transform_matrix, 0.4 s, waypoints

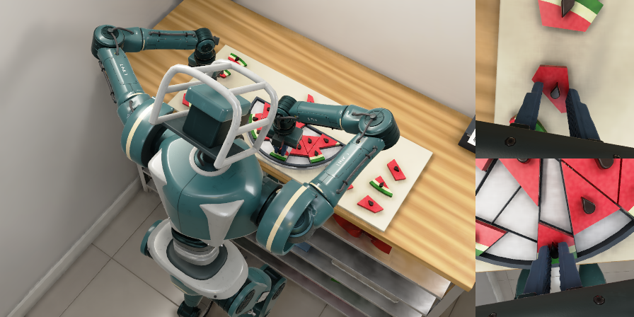R 357 -7 49, -1 1 -100, 14 -99 -1, 11. L 438 344 41, 0 -1 -100, 1 -100 1, 30. Base. Camera -519 -471 1521, 44 32 -84, 58 -81 0
right matrix: 0.990 0.139 -0.006 0.357 0.139 -0.990 0.007 -0.007 -0.005 -0.008 -1.000 0.049; gripper: 0.011
left matrix: 1.000 0.009 -0.004 0.438 0.009 -1.000 -0.012 0.344 -0.004 0.012 -1.000 0.041; gripper: 0.030
base: 0.000 0.000 0.000

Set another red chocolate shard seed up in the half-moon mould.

right matrix: 0.990 0.138 -0.007 0.356 0.138 -0.990 0.007 -0.007 -0.006 -0.008 -1.000 0.049; gripper: 0.026
left matrix: 1.000 0.008 -0.004 0.438 0.008 -1.000 -0.013 0.344 -0.004 0.013 -1.000 0.041; gripper: 0.008
